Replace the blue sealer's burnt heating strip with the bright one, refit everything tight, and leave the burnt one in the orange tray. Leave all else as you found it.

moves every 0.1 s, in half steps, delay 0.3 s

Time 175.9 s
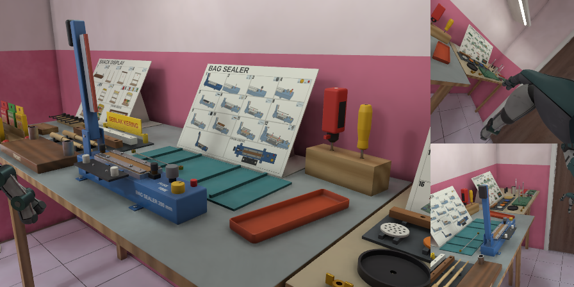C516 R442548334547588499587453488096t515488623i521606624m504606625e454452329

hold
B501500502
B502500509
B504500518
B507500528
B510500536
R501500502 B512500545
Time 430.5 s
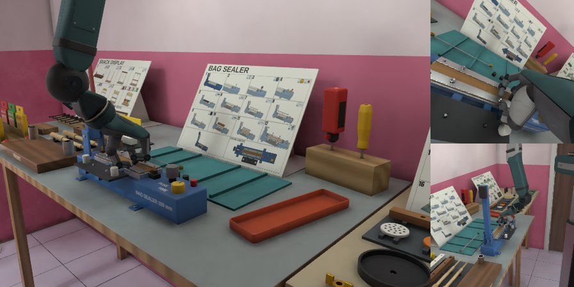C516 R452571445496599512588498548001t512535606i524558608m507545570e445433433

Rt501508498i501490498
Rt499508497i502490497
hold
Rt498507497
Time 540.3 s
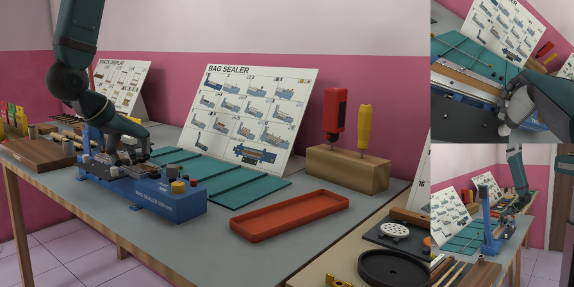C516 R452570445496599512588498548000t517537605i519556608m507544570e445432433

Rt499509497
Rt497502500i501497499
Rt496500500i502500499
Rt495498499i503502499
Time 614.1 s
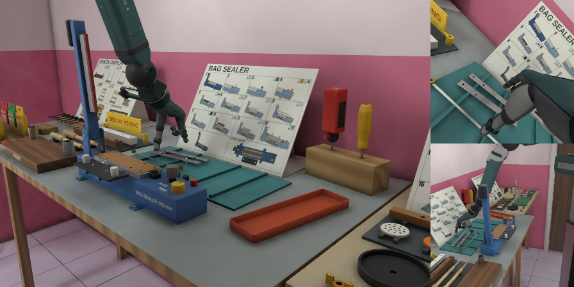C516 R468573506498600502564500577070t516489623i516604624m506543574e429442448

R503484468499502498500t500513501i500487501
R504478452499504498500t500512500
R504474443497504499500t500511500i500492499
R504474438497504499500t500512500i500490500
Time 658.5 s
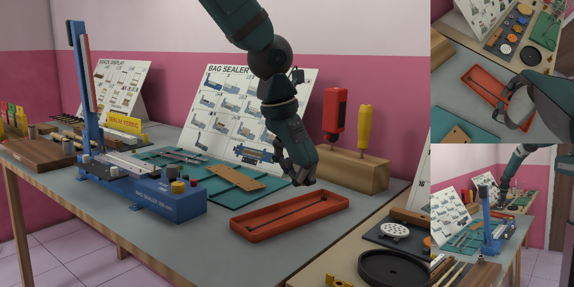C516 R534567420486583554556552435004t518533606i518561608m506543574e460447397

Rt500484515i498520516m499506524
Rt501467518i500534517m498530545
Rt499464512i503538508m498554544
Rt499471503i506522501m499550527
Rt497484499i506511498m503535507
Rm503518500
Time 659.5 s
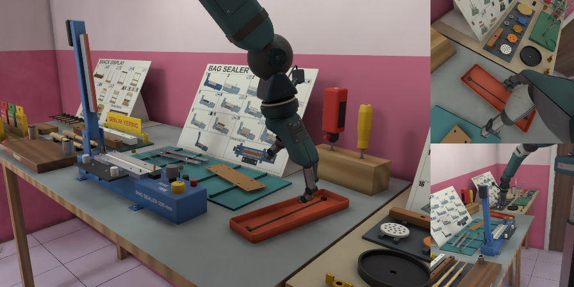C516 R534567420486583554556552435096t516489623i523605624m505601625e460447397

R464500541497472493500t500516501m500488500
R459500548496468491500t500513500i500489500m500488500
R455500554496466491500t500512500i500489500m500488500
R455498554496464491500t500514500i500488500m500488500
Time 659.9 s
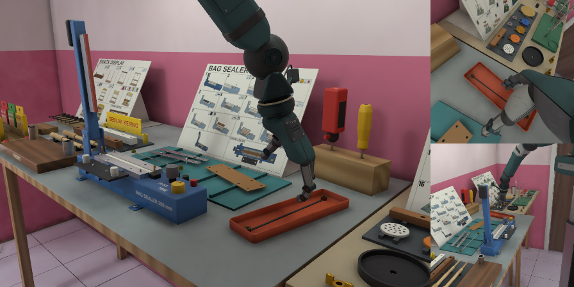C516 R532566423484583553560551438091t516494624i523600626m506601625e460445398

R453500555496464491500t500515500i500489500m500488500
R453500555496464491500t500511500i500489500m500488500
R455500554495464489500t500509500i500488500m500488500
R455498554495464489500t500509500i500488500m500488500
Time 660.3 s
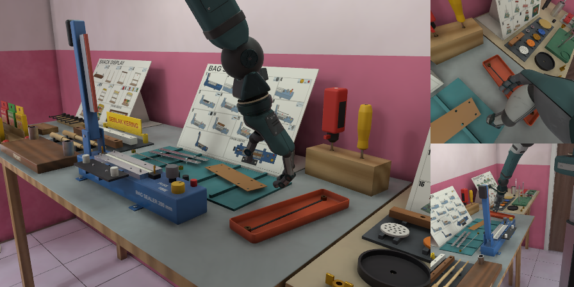C516 R523567433478586546577544453058t515512624i523583626m506585625e459439405

R453500555495466489500t500503500i500498500m500494500
R453500555495466489500t500503499i500497499m500498499
R453500555495466489500t500503500i500496500m500495500
R453500555495464489500
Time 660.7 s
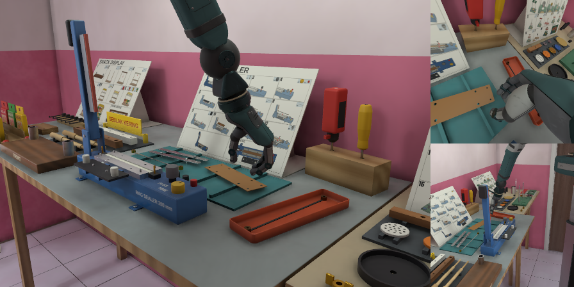C516 R513567443474590536589537474031t515524625i523569626m506571625e457435412

R455500554495466489500t500503500
R454500553495466489500t500503499i500498499m500499499
R452500553495466489500t500507499i500496499m500497499
R453498555496464486500t500501500i500499500m500499500
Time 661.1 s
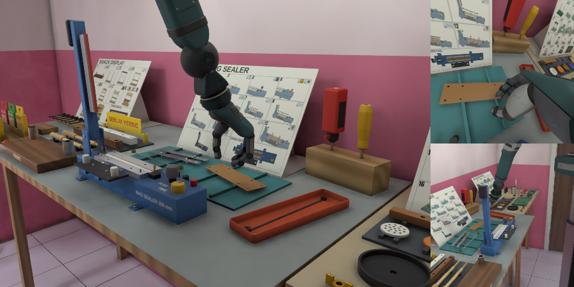C516 R504567454473593526596529496022t515528624i523565626m506565625e453433419

R452500553496464486500t500503500i500498500m500497500
R452500553497466488500t499497501i500502501m500501501
R451500552495466489500
R454500553496466486500
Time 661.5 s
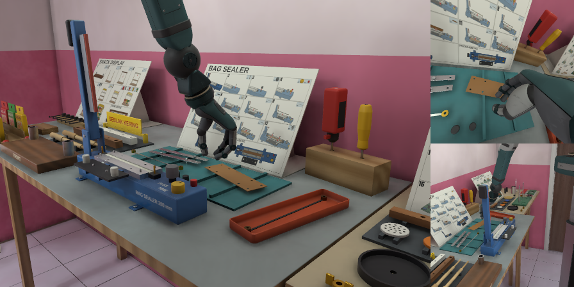C516 R495567464476596516596521519013t516533624i523561625m506562625e449431426

R452500553496466486500t500499500i500501500m500501500
R450502552496466486500
R448502553496466486500
R445506557496466486500
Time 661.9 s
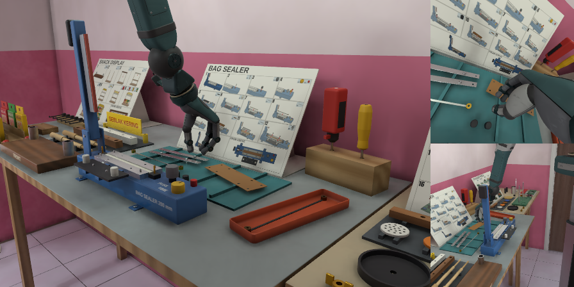C516 R485567475483598507589512544017t515531625i523563626m506563626e443431435

R438512560497466488500
R430520566499466489500
R425528566498470492500
R425534562500476496500
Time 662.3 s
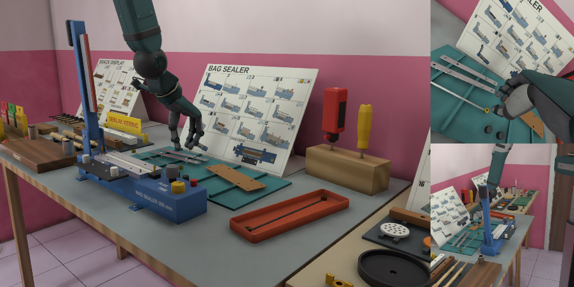C516 R475568486491600500576506565018t515531624i523564626m506563625e436432442

R437532549502484499500
R451526536502488499500
R472514520
hold
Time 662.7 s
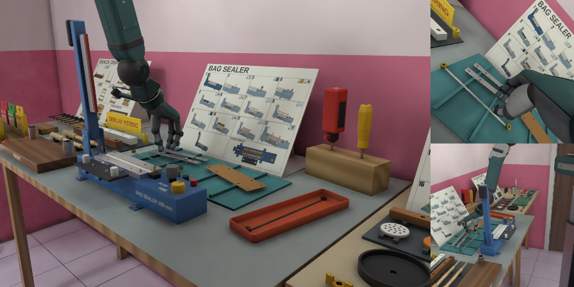C516 R463573497496600498563504577018t515531624i523564626m506563625e429437448

R496500502
hold
hold
hold
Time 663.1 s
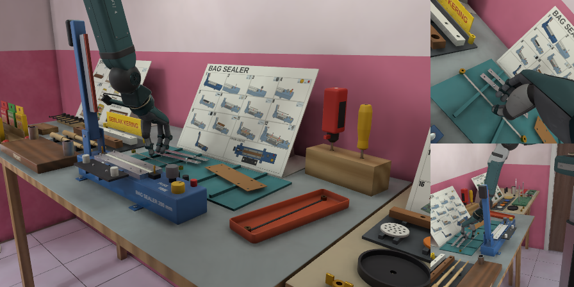C516 R456576502497600499559503581018t515531624i523564626m506563625e426441450

R499512498
R498526496
R498530496
R500524500
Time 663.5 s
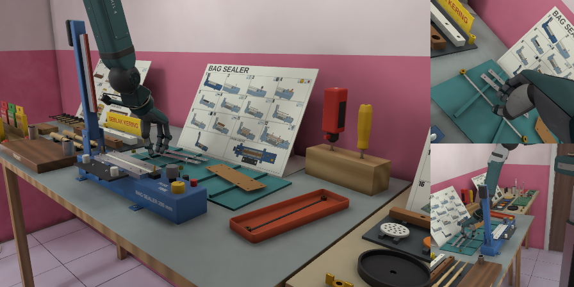C516 R456577502497600499559503581018t515531624i523564626m506563625e425441451

R500514500
R500506500
R500500500500500500500
hold
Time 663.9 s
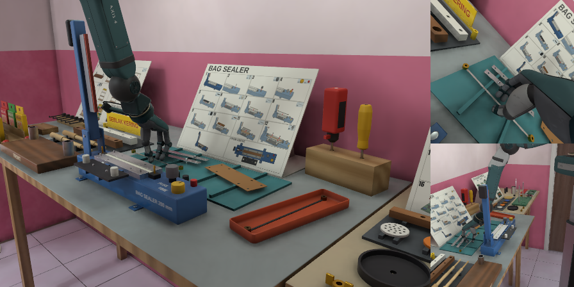C516 R456582502497600499559503581018t515531624i523564626m506563625e425446450

Rt500505500i500494500m500495500
hold
Rt500505500i500494500m500495500
Rt500505500i500493500m500495500
Rt500504500i500494500m500495500
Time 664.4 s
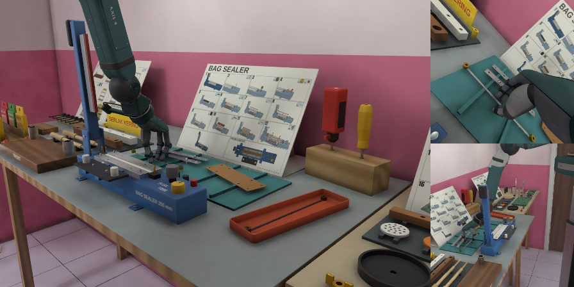C516 R456582502496600499559503581014t515532624i524561626m506561626e425447450

Rt500504500i500493499m500495500
Rt500500499i500498499m500494500
Rt500502499i500498499m500500499
hold
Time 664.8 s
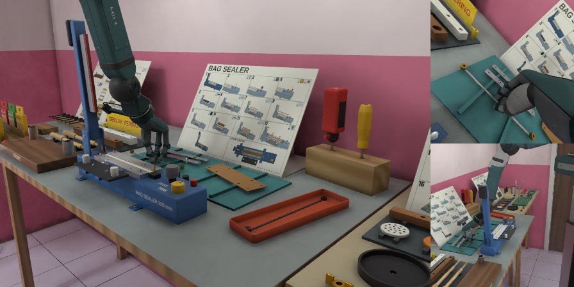C516 R456582502497600499559503581002t515537625i524554626m506555626e425447450

hold
hold
Rt501504499m500498500
Rt501507498i499497499m500497499
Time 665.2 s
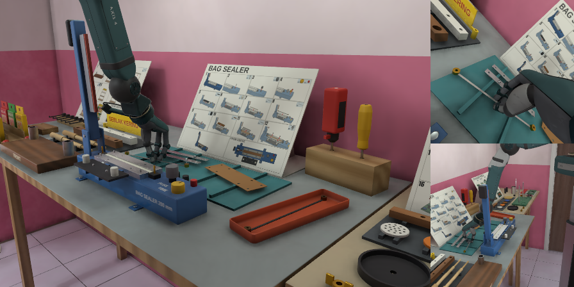C516 R456582502497600499559503581002t515537624i524553626m506555625e425447450

R500496500
R500492500i499496499m500497498
R500486500
R500482500
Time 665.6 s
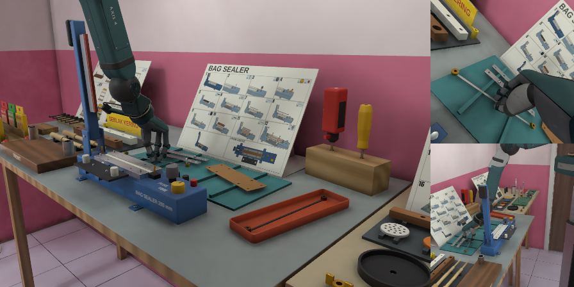C516 R456582502497600499559503581001t515538624i524553626m506555625e425447450

R500478500
R500476500
R500484500
Ri499498499
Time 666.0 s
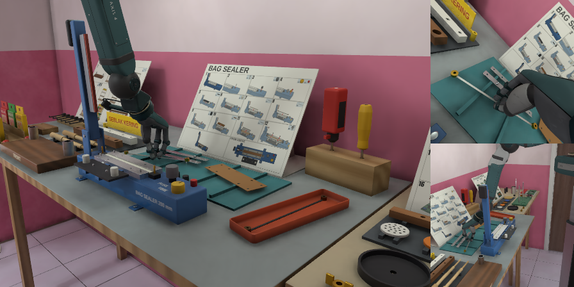C516 R456579502497600499559503581000t515538624i524552626m507554625e425444450

R499500498
hold
hold
hold
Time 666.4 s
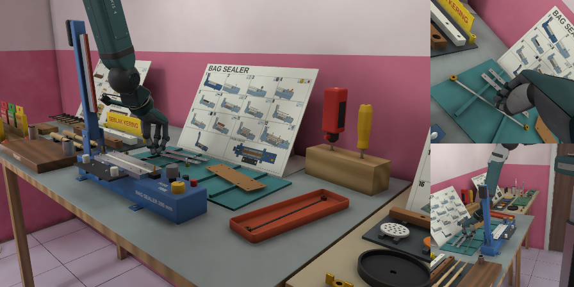C516 R456577502497600499559503581000t515541623i523551625m506552624e425441451

hold
Rt500498500i500502500m500503501
Rt500492501i501510501m500508501
Rt500489501i502513501m500510501
Ri500510500m500508501
Ri500505500
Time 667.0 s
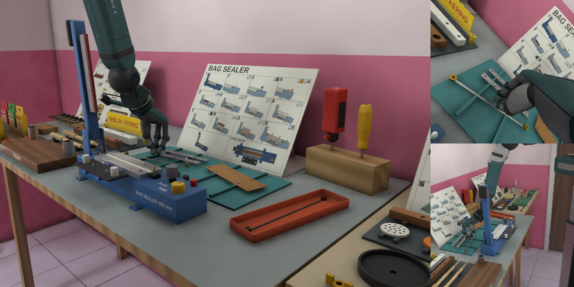C516 R456577501497600499559503581000t515541623i523551625m506553624e425441451

hold
hold
hold
hold
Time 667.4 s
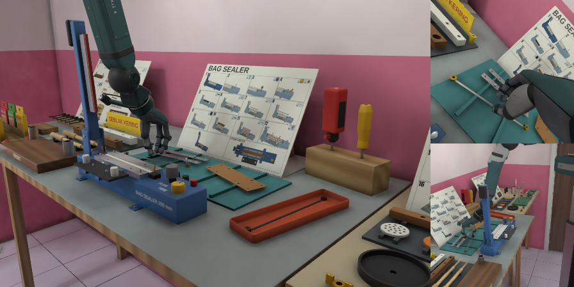C516 R456577501497600499559503581016t515531624i524563625m506563625e425441451

R501514497498500501500
R500526496
R500530496498500501500
R500524500
R500516500
hold
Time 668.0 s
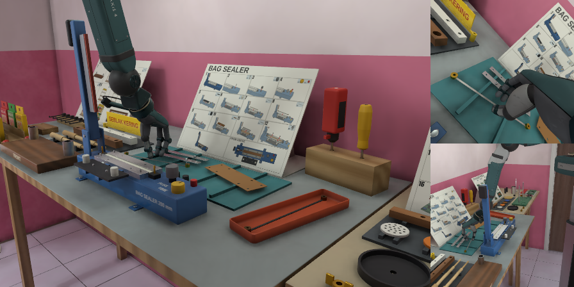C516 R456579501496600498559504581017t515530624i524563626m506563625e425444450

hold
Rt500504500i500494500m500495500
hold
Rt500504500i500494500m500495500
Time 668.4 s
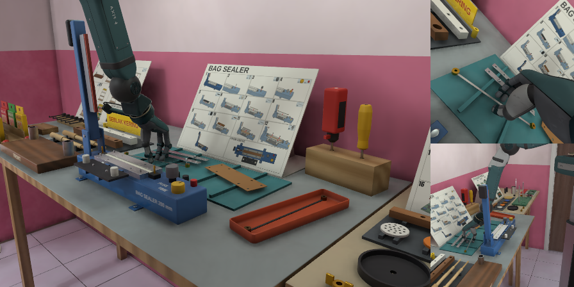C516 R456582501496600498559504581017t515530624i524563626m506563625e425447450

Rt500504501i500493500m500495500
Rt500504500i500494500m500495500
Rt500504500i500494499m500495500
Rt500506500m500495500
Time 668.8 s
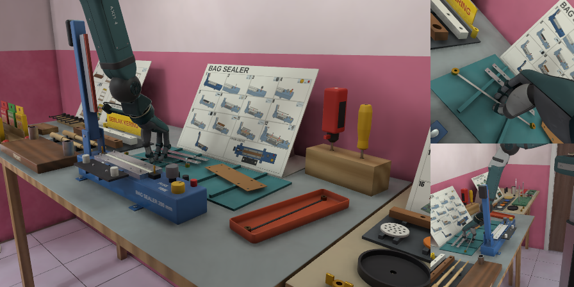C516 R456582501496600498559504581008t515534624i524557626m506558625e425447450

Rt500503499m500499499
hold
hold
hold
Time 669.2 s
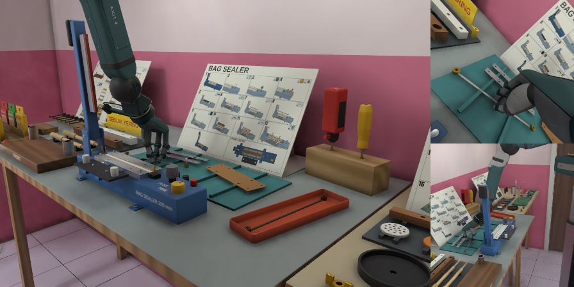C516 R456582501496600498559504581001t515537625i525552626m507553626e425447450

Rt500504499
R500500500t501507498i499497499m499497499
R500496500
R500492500i498496499
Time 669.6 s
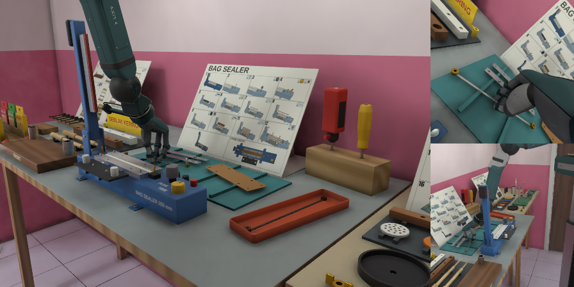C516 R456583501496600498559504581001t515537624i525552626m507554625e425447450

R500486500
R500482500
R500476500
R500476500
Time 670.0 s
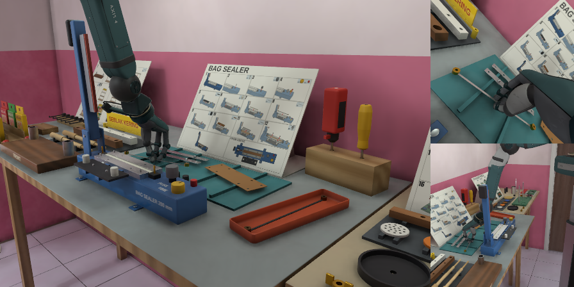C516 R456582501496600498559504581000t515538624i524552626m506554625e425446450

R500484500
R500494500
hold
hold
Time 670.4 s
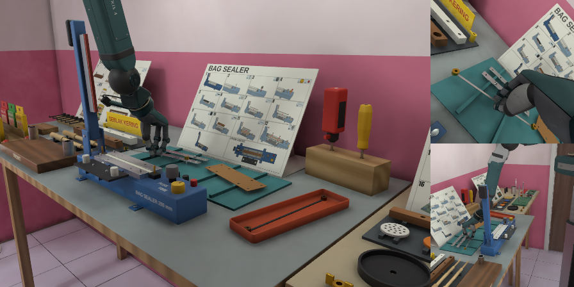C516 R456577501496600498559504581000t515538624i524552626m506554625e426442450

R510482489498504501500
R522464476498508501500
R535448461500510500500
R538444449500512500500
R537442438500514500500
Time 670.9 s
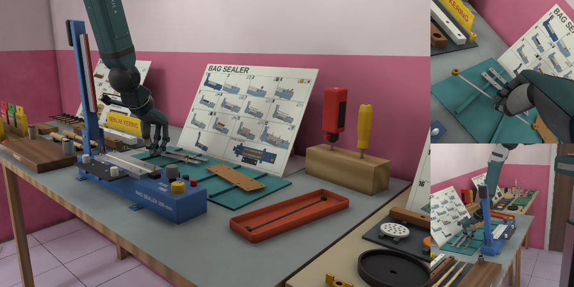C516 R456576500496600497560505580000t515538624i524552626m506554625e426440450

R528446432501512497500
R504460423502508495500
R477476418503504492500
R457492418503500492500
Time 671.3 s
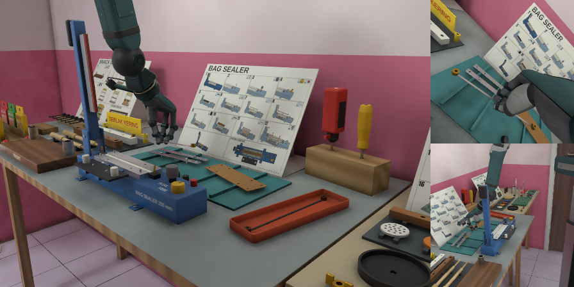C516 R463565491495600498566504575000t515538624i524552626m506554625e432427446

R446502422503498492500
R443508430502498495500
R447512439501498497500
R459516455
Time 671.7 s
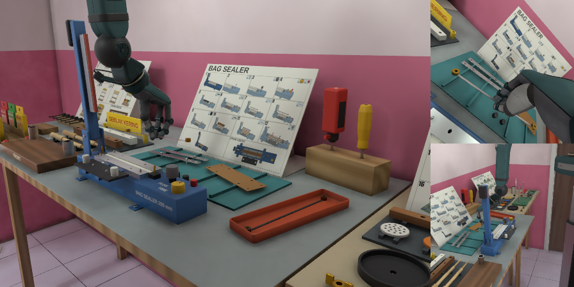C516 R460559475500600501569499573000t515538624i524552626m506554625e435419442

R474516473
R488512488500500500500
Rt500506498
hold
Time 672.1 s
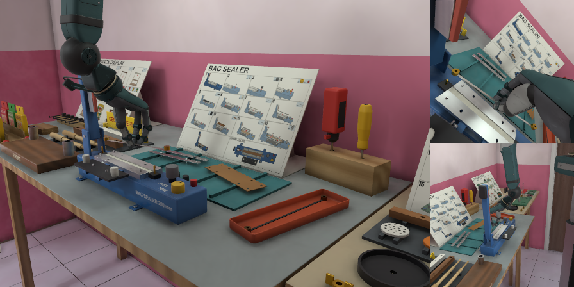C516 R450561462503600502568496573000t515538624i524552626m506554625e435421442

hold
R498502501
R497504499
R499504498
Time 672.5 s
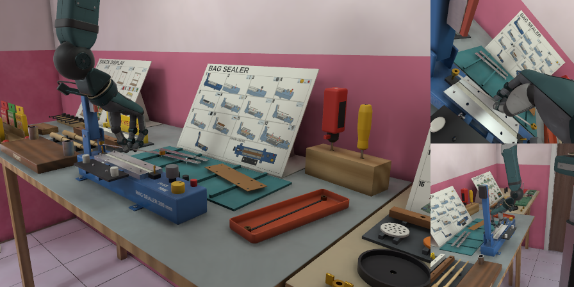C516 R448562461503600502568496573000t515538624i524552626m506554625e435423442

hold
R500502500502500499500
hold
hold
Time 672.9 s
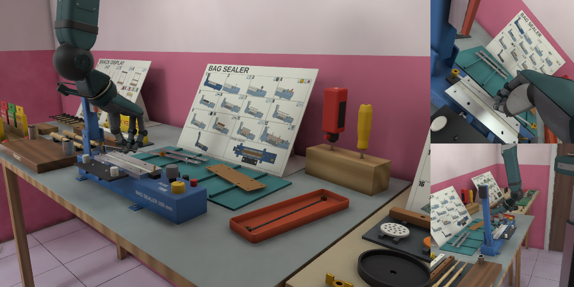C516 R448563461503600502568496573000t515538624i524552626m506554625e435423442

hold
R501498502
R504498503
hold
hold
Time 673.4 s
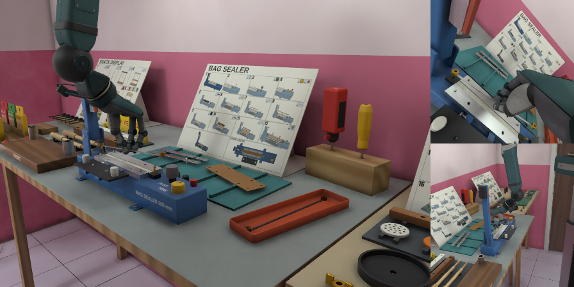C516 R448563461504600503568496573000t515538624i524552626m506554625e435424442

hold
R498502501
hold
R499504498
R499506498
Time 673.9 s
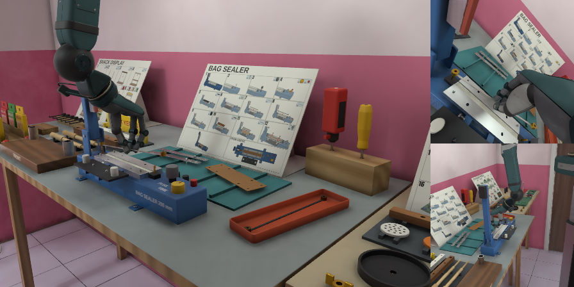C516 R448563461504600503568496573000t515538624i524552626m506554625e435424442

R500508500
R500508500
hold
hold
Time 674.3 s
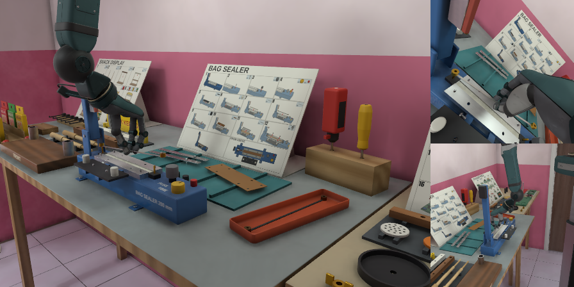C516 R448564461504600503568496573000t515538624i524552626m506554625e435424442

hold
R500496500
R500492500
R500486500
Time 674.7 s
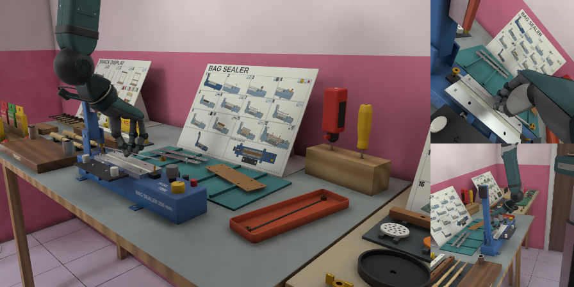C516 R448565461504600503568496573000t515538624i524552626m506554625e436426442

R500484500
hold
hold
R500500500
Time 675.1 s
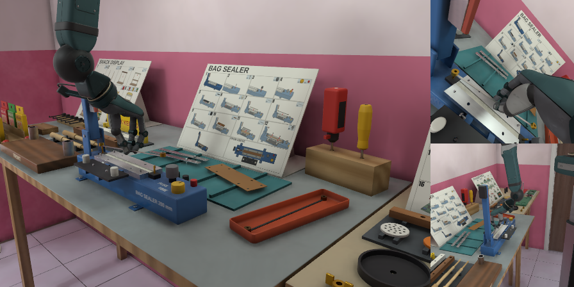C516 R448563461504600503568496573000t515538624i524552626m506554625e435424442

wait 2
R500504500
R501506502
hold
R500502500
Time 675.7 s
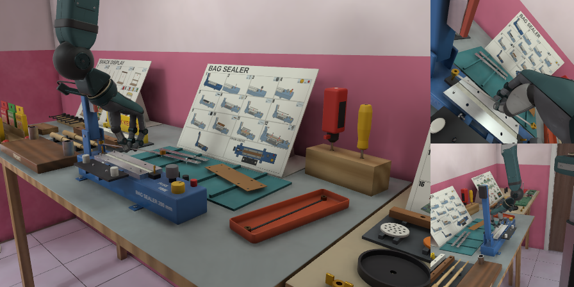C516 R448562461504600503568496573000t515538624i524552626m506554625e435423442

hold
hold
hold
hold
R500502500
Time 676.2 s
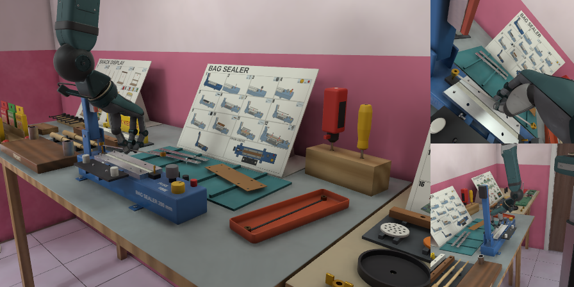C516 R448563461504600503568496573000t515538624i524552626m506554625e435424442

R500504500
R502506499
R502506499
R500506500
hold
R500502500
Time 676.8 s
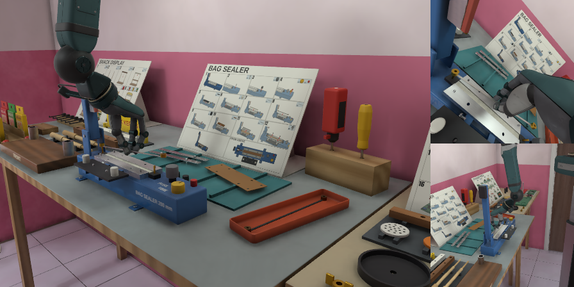C516 R448564461504600503568496573000t515538624i524552626m506554625e435424442

hold
hold
R495502494
R490504489501502502500
R488506488503504501500
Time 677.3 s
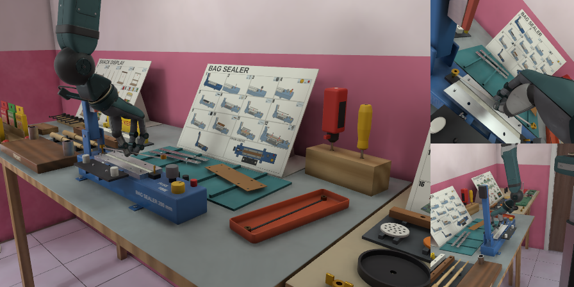C516 R448565461504600503568496573000t515538624i524552626m506554625e436425442

R489504490503504501500
R492502493
hold
R500500500
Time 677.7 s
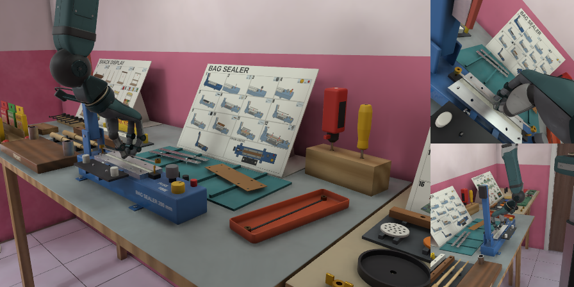C516 R446566459503600504569495572000t515537624i524552626m506553625e436427442

R500500500
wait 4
R500502500
hold
R500504500
R498506501
hold
